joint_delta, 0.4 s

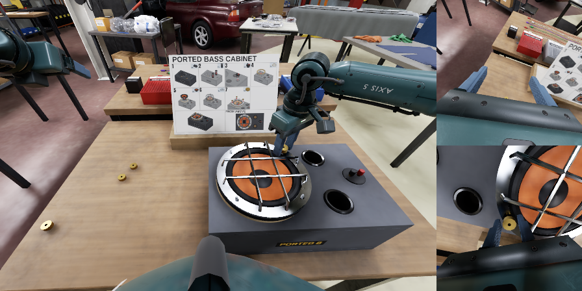R joints 98 45 -95 102 -85 89 -154, 464 -196 198, 1 0 -100, -51 86 0, 35. L joints 104 71 -85 113 -121 71 55, 554 355 371, 80 13 -58, 16 -99 1, 90. Torso joints 382. Base. Head -2 43. Camera 112 -3 536, 74 -3 -68, -4 -100 0

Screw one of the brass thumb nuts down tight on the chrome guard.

R499500500500499500500478 B500500500
